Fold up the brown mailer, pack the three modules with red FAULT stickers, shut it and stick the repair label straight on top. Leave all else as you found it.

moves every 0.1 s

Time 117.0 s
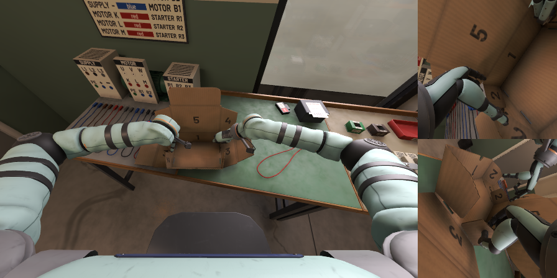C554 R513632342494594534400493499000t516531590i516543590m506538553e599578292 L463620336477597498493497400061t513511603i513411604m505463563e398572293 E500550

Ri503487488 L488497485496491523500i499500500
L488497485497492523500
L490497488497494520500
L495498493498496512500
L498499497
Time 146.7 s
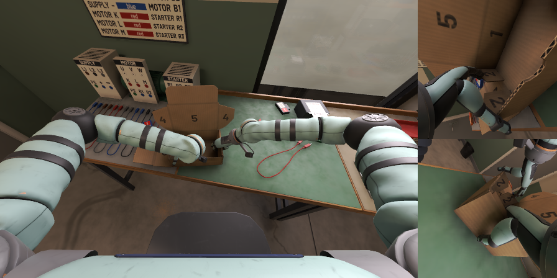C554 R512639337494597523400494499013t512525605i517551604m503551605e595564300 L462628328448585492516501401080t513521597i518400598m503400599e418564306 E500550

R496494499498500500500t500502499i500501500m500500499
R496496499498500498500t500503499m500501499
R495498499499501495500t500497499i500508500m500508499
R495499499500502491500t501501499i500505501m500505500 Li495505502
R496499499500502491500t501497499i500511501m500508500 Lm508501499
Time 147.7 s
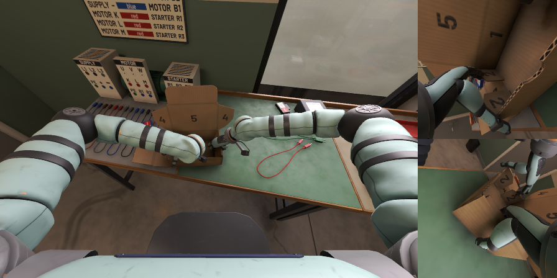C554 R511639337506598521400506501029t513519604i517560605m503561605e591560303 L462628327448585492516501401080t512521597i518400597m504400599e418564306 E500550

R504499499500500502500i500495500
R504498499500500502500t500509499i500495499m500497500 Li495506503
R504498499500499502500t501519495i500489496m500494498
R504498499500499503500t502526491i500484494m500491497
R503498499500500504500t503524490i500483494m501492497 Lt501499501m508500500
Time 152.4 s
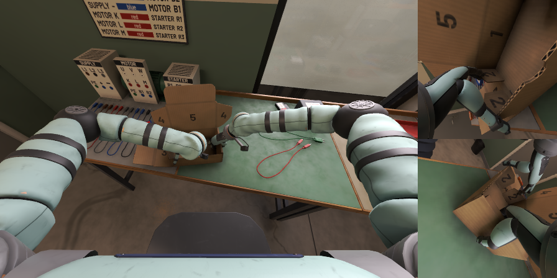C553 R511639340509597521401510496018t512524604i518554605m503554605e586558305 L462628329449585488523500403080t511521598i518401598m503401599e420564307 E500550

R500499499t501505499i500497499m501499500
R501499499t502515495i499490497m501496498
R502499499t503527489i499482493m501491496 Lt502500499i496506502m508497499
R502499499t504531484i499478490m500489495
R501498499500500500500t504527486
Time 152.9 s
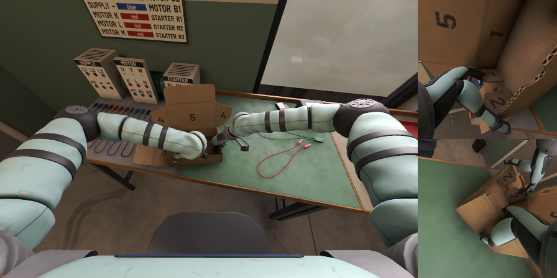C553 R512639340510597521401511497004t513532602i517548603m504549603e587558305 L462628329449585488523500403080t513521597i518401598m503400600e420564307 E500550

R501498500500499502500t504527486i499481491m500492497 Lt502501500
R502498500500499503500 Lt502501500i495505502
R502497499500499506500t504527485i500480490m501491496 Lt502501500m508497498
R502497499499498509500 Lt501500500
R502497499499498511500
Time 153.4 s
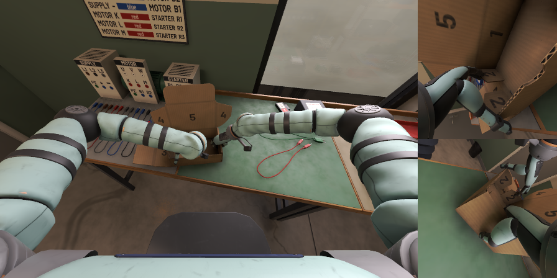C553 R513639340501598520400502494003t513533602i517548604m504550604e591561303 L462628329449585488523500403080t514522597i518401598m503400599e420564307 E500550

R502497499500498513500 L499502499t500499500
R502498499500497512500
R502497499500498510500 Lm509497499
R501496499500499507500 Li495505502
hold
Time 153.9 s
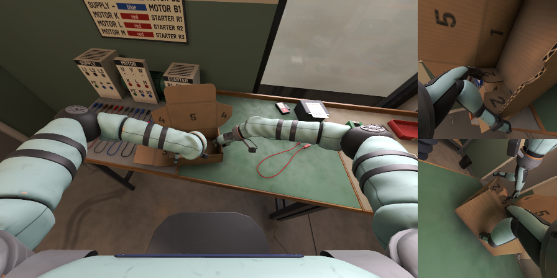C553 R513638340483597519402485492004t513532603i516547604m504549604e597571297 L462628329449585488523500403080t514521597i518401598m503399599e420564307 E500550

Lt499501501
hold
Rt503526486i500482491 Lm509499499
R499499499501499499500t502520491i500486494m499493497
R499500499501499497500t501516493i500489495m499495497 Lt499499500
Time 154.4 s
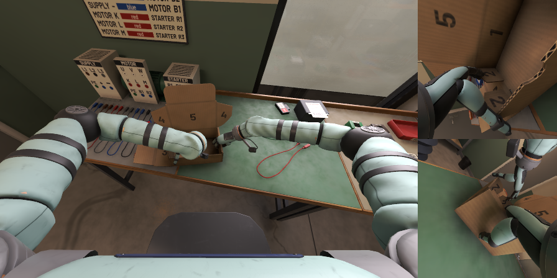C553 R513638340483597519402485491004t513532603i517548604m504549604e597571297 L462628329449585488523500403080t512522598i518400598m503399599e420564307 E500550

R499500499501500495500t501512495i500491496m500496497e495489507
R498500499501500495500t500510497i501492497m500496498
R498501499501500495500t500509497m500497498 Lt501499500m509499499
R499502500501500496500t500508498i500493498
R499504500501500496500i500494498 Lm510500499
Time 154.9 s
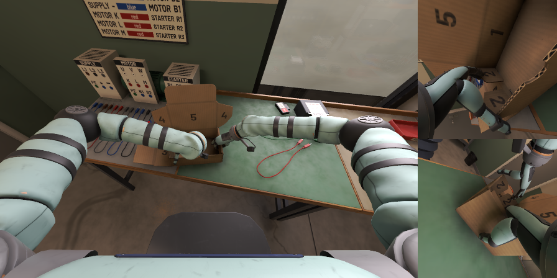C553 R513639340492598520401494491005t512531603i517548604m503549603e594566300 L462628329449585488523500403080t513521597i518400598m503399599e420564307 E500550

R499505500501500496500t500507498
R499507500i500495498m501498500
R499507500500500498500
R500506500m500499500
Ri500497499
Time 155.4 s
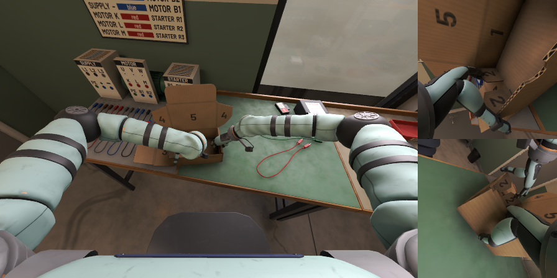C553 R512640341496598521400498491005t512530604i518547604m504548603e592564302 L461628329449585488523500403080t513521597i518400598m504399598e420564308 E500550

Lm509501500
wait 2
R500506499
R500507499 Li494506502
R500508500
R500510500t502508497m500500501
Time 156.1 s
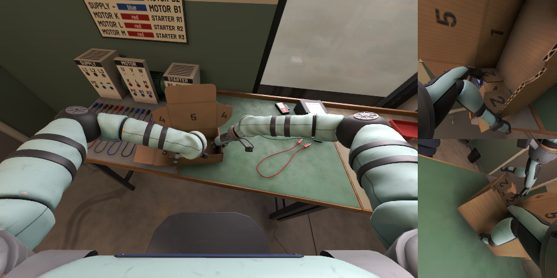C553 R512640341496598521400498491005t511530604i518548604m503548603e592564302 L462628329449585488523500403080t513521597i518400598m504399599e420564308 E500550

Lm509501501
R500510500
Ri499496499 Li494507502m509502501
R501510499
hold
L499501499
hold
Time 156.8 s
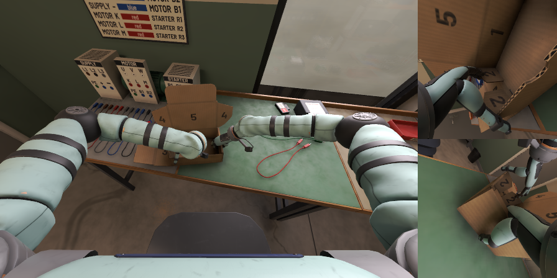C553 R512641341497598520400499491006t511529603i517547604m503549604e591565303 L462628329449585488523500403080t513521597i518400598m504399599e420564308 E500550

R501507500501499501500 Li493507502
R501503500501499503500 Lt500501500m508502500
R501501500500500506500
R502499500500500508500 Li493506503m508502500
R502497499500499510500
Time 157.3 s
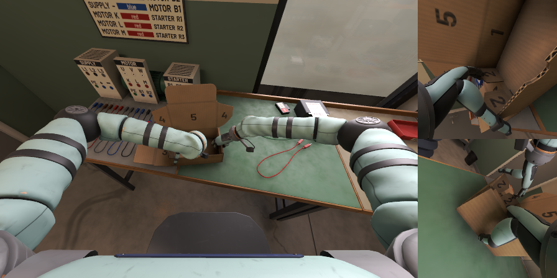C553 R513640340491598520401492491006t512529603i517547604m503549604e594567300 L462628329449585488523500403080t513522597i518401598m503400599e420564307 E500550

R503497499499499512500t501511497i500495498m500499499 Lt500499500
R503498499499500512500
R503498499500500510500t501513496i500497499 Lm509501499
R503501499t502515495 Li493505501
R501504499i500497499m500499500
